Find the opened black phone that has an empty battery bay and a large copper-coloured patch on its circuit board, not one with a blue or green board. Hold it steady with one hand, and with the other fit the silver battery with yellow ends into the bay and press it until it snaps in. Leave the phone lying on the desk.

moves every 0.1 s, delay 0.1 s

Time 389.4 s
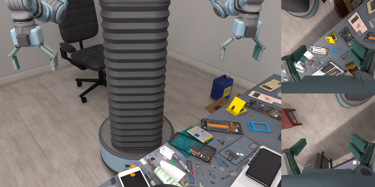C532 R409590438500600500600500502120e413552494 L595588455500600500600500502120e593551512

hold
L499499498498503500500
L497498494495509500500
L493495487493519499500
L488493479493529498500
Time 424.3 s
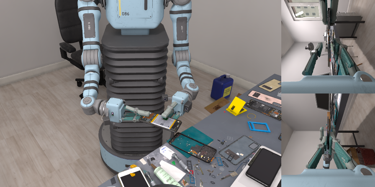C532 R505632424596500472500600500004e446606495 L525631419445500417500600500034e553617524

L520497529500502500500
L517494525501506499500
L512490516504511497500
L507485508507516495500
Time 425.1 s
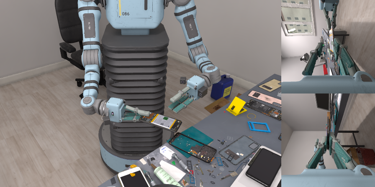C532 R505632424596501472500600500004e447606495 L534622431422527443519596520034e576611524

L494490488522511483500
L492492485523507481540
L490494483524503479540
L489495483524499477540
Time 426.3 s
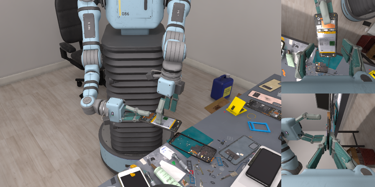C532 R505632424596500471500600500004e447606495 L522624415497600501549501587082e533577474

L498512498499499497500
L499509499
hold
L500502500499500500474
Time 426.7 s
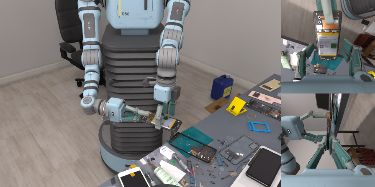C532 R505632424596500472500600500004e447606495 L522628415500600500548500588082e532577474

hold
hold
hold
hold
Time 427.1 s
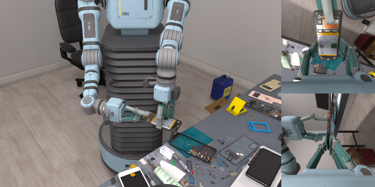C532 R505632424596501472499600500004e446606495 L522628415500600500548500588065e532577474

hold
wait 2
R500499500500500499534
hold
hold
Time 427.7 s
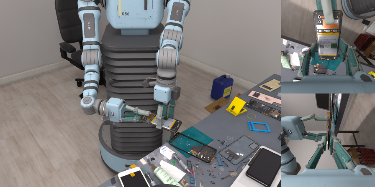C532 R505632424596500472500600500023e446605495 L522628415500600500548500588064e532577474

hold
R500500501
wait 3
R499500501
R495500502
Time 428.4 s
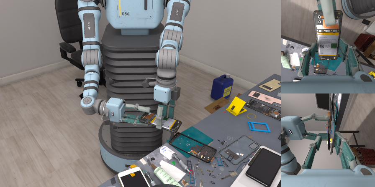C532 R505632424596500472500600500040e446606495 L522628415500600500548500588064e532577474

R489500504 L501499501
R480499506 L503499502
R473500508 L507498503
R470500509 L514498505501502500500
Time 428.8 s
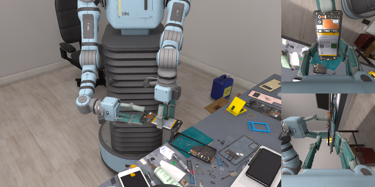C532 R499632426596501472500600501040e443607497 L523628415500600499548500588064e532578474

R472499509 L521499505501507500500
R479499507 L527500504500518500500
R487499505 L530502503500529500500
L531502502501538500500
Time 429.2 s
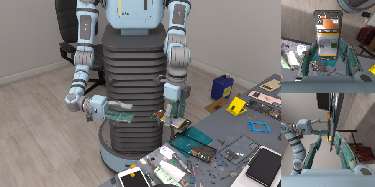C532 R488632430596500472500600500040e435610502 L534628417500600499569501572064e539583476

R499500501 L528501502501543500500
L526500502500547500500
L523501503500546499500
L523501503500547499500
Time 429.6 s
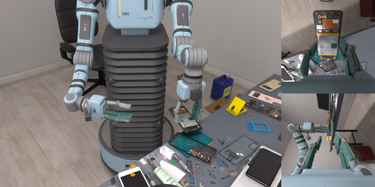C532 R487632430596500472500600500040e435610502 L544629418499600500598501522064e545585476

L522501502500546500500
L521501502500546500500
L521501503500547500500
L522500503500546499500
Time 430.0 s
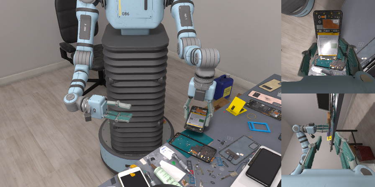C532 R487632430596500472500600500040e435610502 L554630419499600500589501454064e551586477

L522500502500546499500
L524500501500547500500
L525501501500547500500
L525502501499544500500
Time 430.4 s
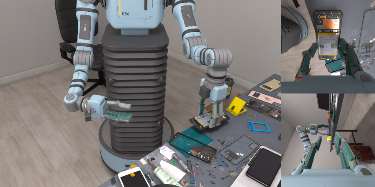C532 R487632430596500472500600500040e435610502 L565630420500600501529501404064e559585478

L524503501499540500500
L519507501500530499500
L513511501500519499500
L506513501499510499500
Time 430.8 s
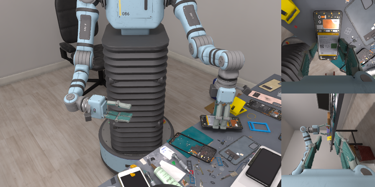C532 R487632430596500472500600500040e435610502 L573633420500600501486501401064e564585478

L502511501
L500507500500500500500
L500503500
hold
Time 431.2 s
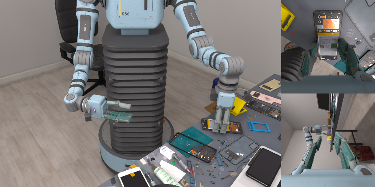C532 R487632430596500472500600500040e435610502 L574637420500600500481500402064e564585479

L500500500
hold
hold
L500500500500500499514
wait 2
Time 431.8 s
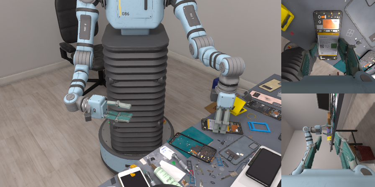C532 R487632430596500472500600500040e435610502 L574637420500600500481500402067e564585479

hold
L499498500
L500494500
L500488500
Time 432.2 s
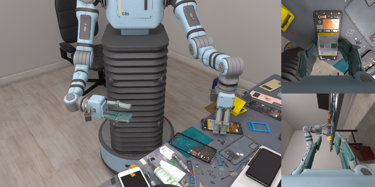C532 R487632430596500472500600500040e435610502 L574637420500600500481500402079e564585479

L500478500
L500469500497500500521
L501464499487500499500
L501463499478500498500
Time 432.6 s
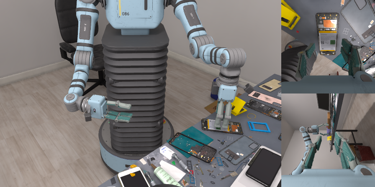C532 R487632430596500472500600500040e435610502 L574626420501600495481496402082e566587481

L499472500481500498500
L499484500490500499500
L500492499496500500500
hold
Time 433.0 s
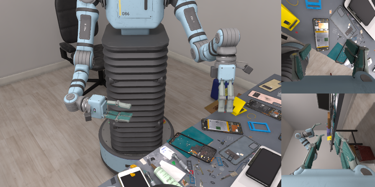C532 R487631430596500472500600500040e435610502 L574615420504596472480473406100e568593486

hold
hold
hold
hold
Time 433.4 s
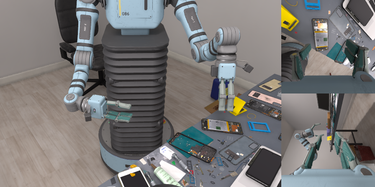C532 R487632430596500472500600500040e435610502 L574615419503596472480473406100e569593486

hold
hold
hold
hold
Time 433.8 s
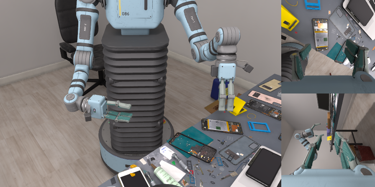C532 R487632430596500472500600500040e435610502 L574615419503596472480473406100e569592486

hold
hold
hold
hold
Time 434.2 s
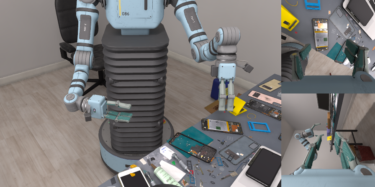C532 R487632430596500472500600500040e435610502 L574615419503596472480473406100e569592486

done
